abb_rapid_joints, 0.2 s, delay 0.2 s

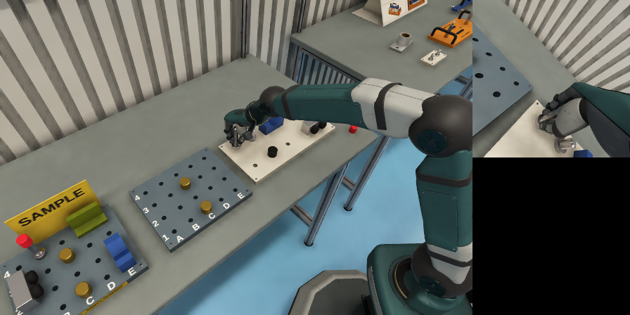R joints 46 21 99 24 0, 484 -419 52, 0 0 -100, 69 -72 0, 7, tips 16 34 125, 24 57 126, 6 56 126. Torso joints 474. Base. Camera 504 227 733, -2 -65 -76, -100 3 1
MoveAbsJ [46.2,20.6,98.7,23.6,0.3], vmax, fine, tool0;
g_MoveTo 7.3;
Set_thumb [15.9,34.2,124.6];
Set_index [24.1,57.4,125.7];
Set_middle [6.4,55.7,125.9];
Set_torso [473.5];
Set_base [0.0,0.0,0.0];

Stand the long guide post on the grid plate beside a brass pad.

MoveAbsJ [40.3,21.1,92.2,29.1,0.1], vmax, fine, tool0;
g_MoveTo 0.0;
Set_thumb [15.9,49.3,119.6];
Set_index [22.1,50.3,122.7];
Set_middle [5.9,48.5,122.3];
